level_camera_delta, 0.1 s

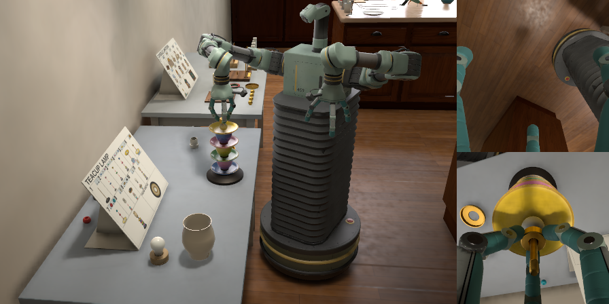R -40 694 1613, 0 100 0, -78 0 -63, 25, tips 0 -20 146, 18 11 146, -18 10 146. L 336 633 1404, 0 100 0, -82 0 57, 142, tips 0 82 147, 71 -41 147, -71 -41 147. Base. Camera 1704, -1 47 89, 100 3 0

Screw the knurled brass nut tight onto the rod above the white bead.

R500502500500500500486t500506497i490494496m510495496 L500500500500500500500 B500500500
